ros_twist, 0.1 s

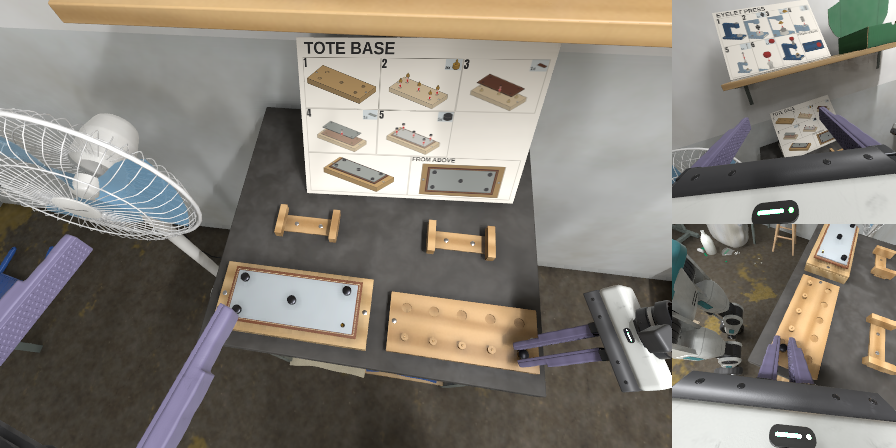R 344 -251 42, 13 64 -76, 98 -21 0, 15. L 488 148 424, 75 -65 -7, -66 -75 -7, 128. Base. Camera 364 10 691, 42 -6 -90, -31 -95 -8

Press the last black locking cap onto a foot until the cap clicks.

right_twist: {linear: {x: 0.000, y: -0.001, z: 0.059}, angular: {x: 0.00, y: 0.00, z: 0.00}}
right_gripper: {position: 0.000}
left_twist: {linear: {x: 0.000, y: 0.000, z: 0.000}, angular: {x: 0.00, y: 0.00, z: 0.00}}
left_gripper: {position: 0.128}
cmd_vel: {linear: {x: 0.000, y: 0.000}, angular: {z: 0.00}}
